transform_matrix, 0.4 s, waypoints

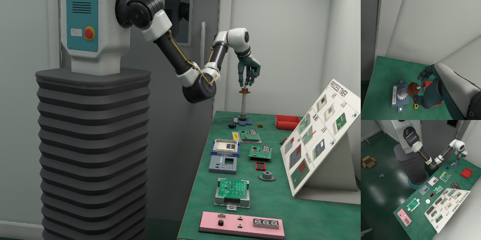R 514 -368 176, 0 0 -100, 98 -17 0, 40, tips 15 19 124, 24 74 125, 6 75 125, -10 40 67, -21 39 60. Base. Camera -1214 -1017 464, 85 47 -25, 49 -87 4
matrix: 0.173 0.985 0.000 0.514 0.985 -0.173 0.001 -0.368 0.001 0.000 -1.000 0.176; gripper: 0.040; thumb: 0.015 0.019 0.124; index: 0.024 0.074 0.125; middle: 0.006 0.075 0.125; ring: -0.010 0.040 0.067; little: -0.021 0.039 0.060
base: 0.000 0.000 0.000

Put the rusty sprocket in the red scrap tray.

matrix: 0.173 0.985 0.007 0.515 0.985 -0.173 0.000 -0.367 0.001 0.007 -1.000 0.154; gripper: 0.041; ring: -0.010 0.041 0.067
base: 0.000 0.000 -0.001
